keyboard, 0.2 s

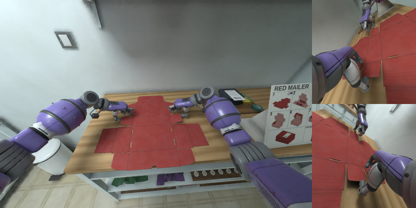R 128 464 451, -15 99 7, -92 -16 35, 28, tips 14 15 109, 16 74 107, 6 43 74, -10 40 66. L -182 465 428, 15 99 9, -86 17 -48, 29, tips 14 -15 109, 16 -74 107, 6 -44 74, -10 -40 66. Base. Head -4 40. Camera 488, 0 64 77, 100 0 0

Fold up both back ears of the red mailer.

R> a13 r18 x6 thumb 1 2 -3 L> d13 r19 w1 x5 thumb 2 -2 -1
